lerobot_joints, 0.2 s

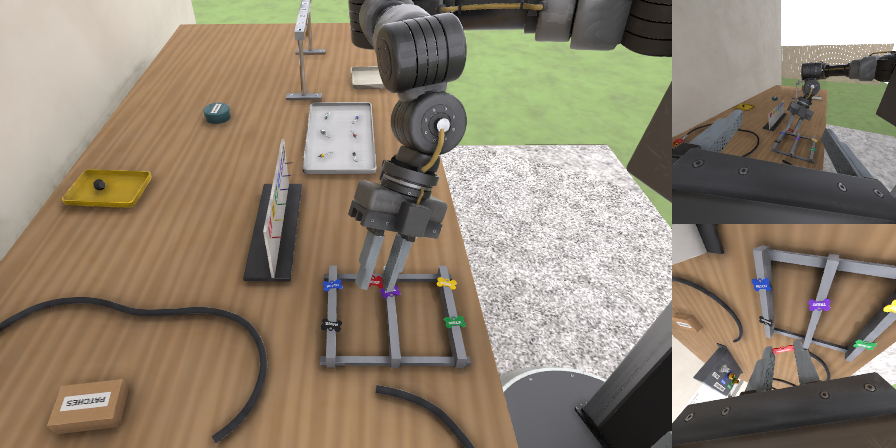R joints 79 46 -79 131 -72 -26 -101, 491 -179 94, 42 34 -84, -90 10 -42, 27. L joints 54 40 -24 102 -63 33 -128, 528 138 314, -1 -100 -7, -98 2 -22, 110. Torso joints 693. Base. Camera 660 158 547, -23 -69 -69, -94 34 -2
{"right_j1.pos": 79.2, "right_j2.pos": 45.9, "right_j3.pos": -79.3, "right_j4.pos": 131.2, "right_j5.pos": -71.9, "right_j6.pos": -26.4, "right_j7.pos": -101.0, "right_grip.pos": 25, "left_j1.pos": 53.8, "left_j2.pos": 39.7, "left_j3.pos": -23.6, "left_j4.pos": 101.9, "left_j5.pos": -63.0, "left_j6.pos": 32.8, "left_j7.pos": -128.2, "left_grip.pos": 100, "t1.pos": 692.8, "forward.pos": 0.0, "left.pos": 0.0, "turn_left.pos": 0.0}

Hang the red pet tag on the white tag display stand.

{"right_j1.pos": 87.0, "right_j2.pos": 44.7, "right_j3.pos": -87.9, "right_j4.pos": 132.0, "right_j5.pos": -73.0, "right_j6.pos": -28.1, "right_j7.pos": -107.6, "right_grip.pos": 19, "left_j1.pos": 53.7, "left_j2.pos": 39.7, "left_j3.pos": -23.6, "left_j4.pos": 101.9, "left_j5.pos": -63.0, "left_j6.pos": 32.8, "left_j7.pos": -128.2, "left_grip.pos": 100, "t1.pos": 693.3, "forward.pos": 0.2, "left.pos": 0.0, "turn_left.pos": 0.0}
